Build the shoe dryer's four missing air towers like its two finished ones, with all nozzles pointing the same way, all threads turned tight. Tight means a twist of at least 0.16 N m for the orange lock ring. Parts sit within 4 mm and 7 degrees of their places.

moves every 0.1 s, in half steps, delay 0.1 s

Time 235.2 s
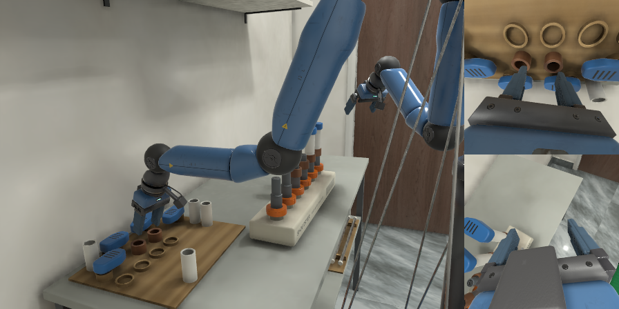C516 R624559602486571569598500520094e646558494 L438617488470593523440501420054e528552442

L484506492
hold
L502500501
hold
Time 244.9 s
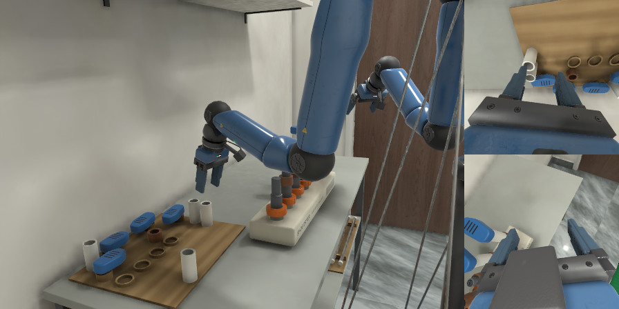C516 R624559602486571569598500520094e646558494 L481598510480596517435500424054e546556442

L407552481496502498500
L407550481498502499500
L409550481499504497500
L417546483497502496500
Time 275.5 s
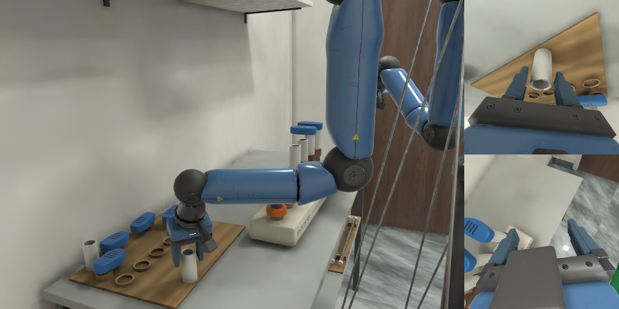C516 R624559602486571569598500520094e646558494 L474620451485593534408500461042e562558428

hold
hold
hold
L501482503
L503462508
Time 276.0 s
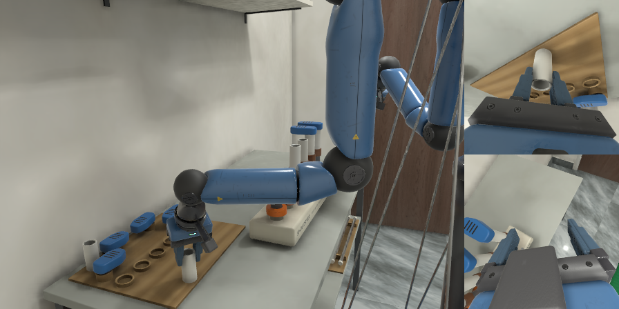C516 R624559602486571569598500520094e646558494 L474620451485593534408500461034e562558428

L505444525498500499500
L510434543
L523434561496500498500
L536440571
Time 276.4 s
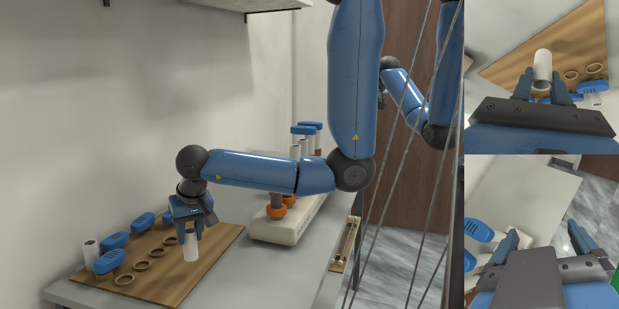C516 R624559602486571569598500520094e646558494 L476607458485593533408499460034e563558428

L550446574501500498500
L560450572
L566452569
L570452566504500500500
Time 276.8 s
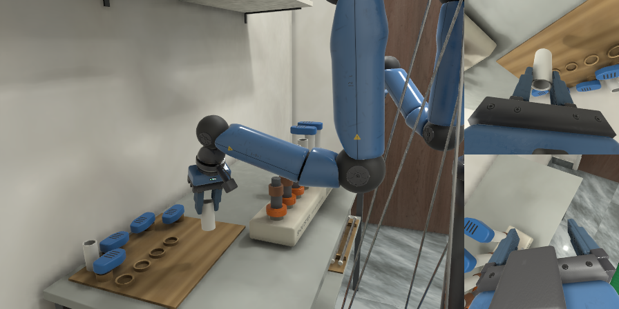C516 R624559602486571569598500520094e646558494 L487595474486594532408500460034e567557425

L570452566
L567452567
L565450566
L565448566
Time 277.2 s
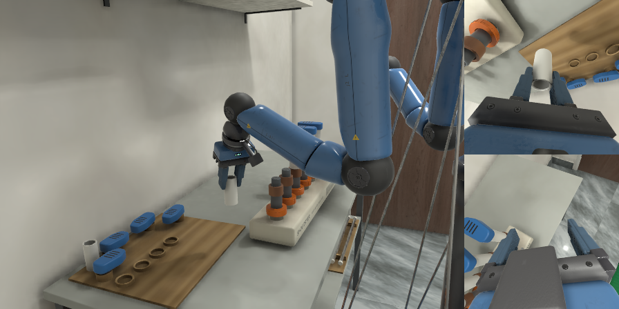C516 R625559602486571569598500520094e646558494 L501586486485593533408500460034e569557420

L568448565
L568448565
L570452566
L573458565
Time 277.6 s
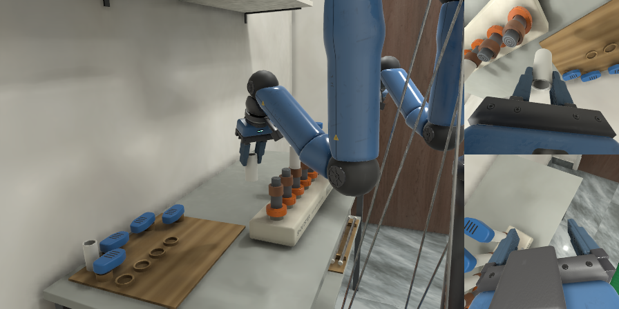C516 R624559602486571569598500520094e646558494 L516574500485593533408500460034e563558421

L576470567
L578484568502502501500
L574502562
L564516552
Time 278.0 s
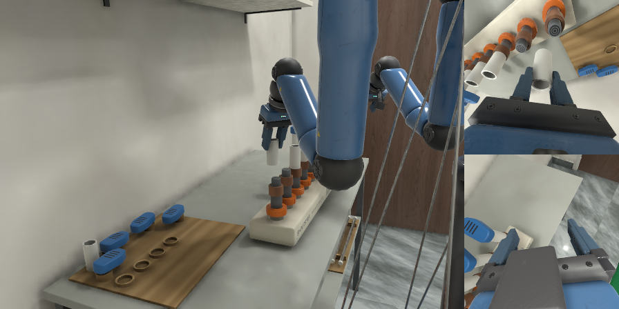C516 R624559602486571569598500520094e646558494 L535568516484593534408499460034e558558430

L545520536
L527518522
L513510511
hold
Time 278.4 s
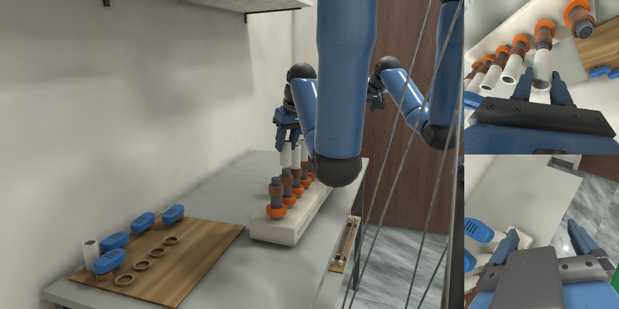C516 R625559602486571569598500520094e646558494 L543571523485593534408499460034e558558434

L500500500
hold
L500502500
L498508499
L498516499
